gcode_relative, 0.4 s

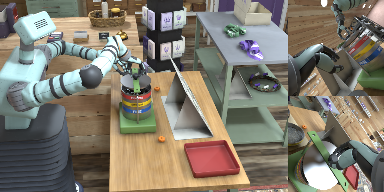R 553 31 1048, 0 0 -100, 97 26 0, 23, tips 13 22 104, 18 58 105, 3 58 105. L 501 230 964, 55 -61 -57, -39 42 -82, 22, tips 13 -22 104, 18 -57 105, 3 -56 105. Base. Camera 487 -1530 1847, 6 86 -51, 100 -7 -1

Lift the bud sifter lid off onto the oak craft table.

T1 G91 G1 X0.1 Y-0.1 Z7.9 A0.0 B0.0 C0.0 S8.1
